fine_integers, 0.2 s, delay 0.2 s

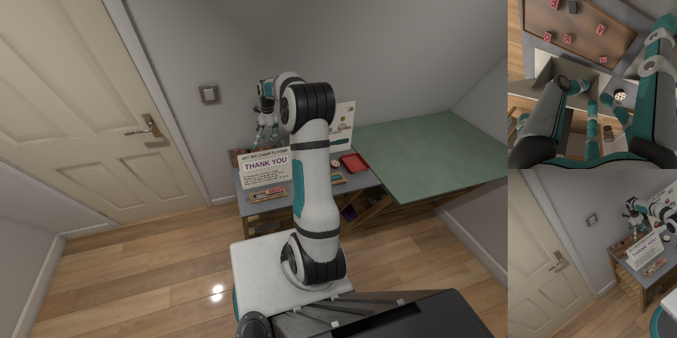R 661 -59 202, -10 -5 -99, -51 -85 10, 27, tips 0 -21 147, 109 -35 133, 13 18 146, -12 17 146, -113 -37 129. Base. Camera 16 170 818, 59 -14 -80, -23 -97 0
66069,-5926,20167,29479,-8192,-1275,2684,0,-2145,14698,10859,-3492,13315,1263,1757,14628,-1202,1742,14625,-11272,-3699,12905,0,0,0

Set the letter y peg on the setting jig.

67950,-7459,12139,27744,-13062,-1430,2712,0,-2188,14622,11304,-3648,12869,1328,1805,14593,-1223,1784,14640,-11290,-3708,12885,0,0,0
